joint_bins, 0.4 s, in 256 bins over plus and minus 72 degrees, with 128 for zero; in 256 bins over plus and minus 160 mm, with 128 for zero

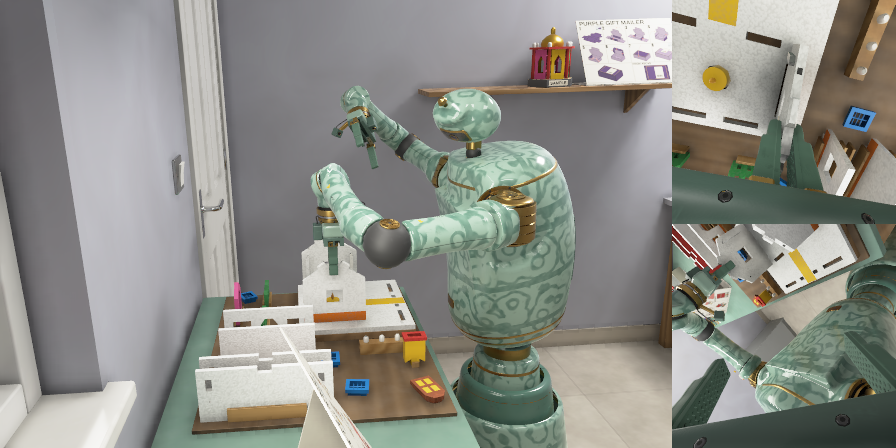R joints 123 79 -70 114 -66 110 -138, 345 -251 1189, -8 74 -66, -42 -63 -65, 110. L joints 101 29 -76 106 140 -131 -55, 473 105 975, 0 2 -100, 0 100 2, 7. Torso joints 239. Base. Camera 549 1469 1479, -6 -96 -28, -100 7 -3

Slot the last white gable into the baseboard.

128 128 128 128 128 128 128 255 127 129 129 129 127 129 128 52 128 128 128 128
